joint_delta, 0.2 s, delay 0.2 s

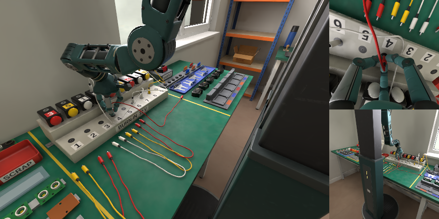R joints -14 13 72 -37 -101 -69, 428 22 72, 0 0 -100, 15 99 0, 9, tips 0 -13 153, 11 6 153, -11 6 151. Torso joints 830. Base. Camera -50 304 442, 48 -66 -58, -80 -60 2

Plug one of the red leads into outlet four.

R501505488501506503491t500517491i479488486m518490488 B500500500
